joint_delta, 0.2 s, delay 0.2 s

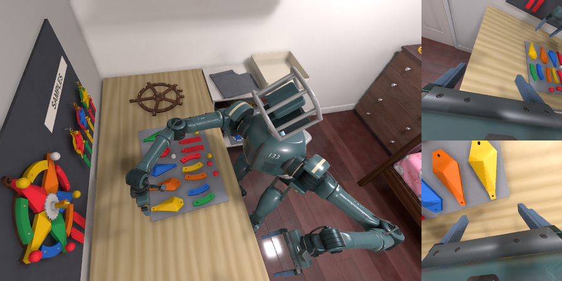R joints 99 22 -88 49 -87 99 -122, 612 -204 117, 0 -1 -100, 50 87 -1, 110. L joints 116 94 -90 128 -76 61 -169, 413 294 213, 63 -45 -64, -49 -86 13, 110. Torso joints 257. Base. Camera 699 227 1077, -43 -41 -81, -73 68 5

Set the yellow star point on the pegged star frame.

R458515494542490456510500 B500500500
